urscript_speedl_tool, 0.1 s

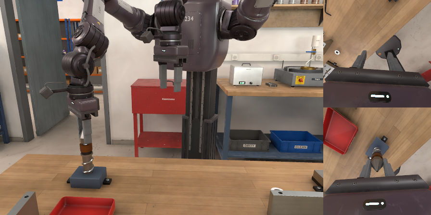R -223 269 631, 0 100 0, -61 0 79, 31. L 26 133 706, 0 100 0, -59 0 81, 57. Base. Camera 419, 0 27 96, 100 0 0

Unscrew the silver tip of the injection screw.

speedl(in_tool([0.000, 0.000, 0.000, 0.00, 0.00, 0.00]), a=5) # right
rq_move(157) # right
speedl(in_tool([-0.001, -0.003, 0.000, 0.00, 0.00, 0.00]), a=5) # left
rq_move(122) # left
set_base([0.000, 0.000, 0.00])
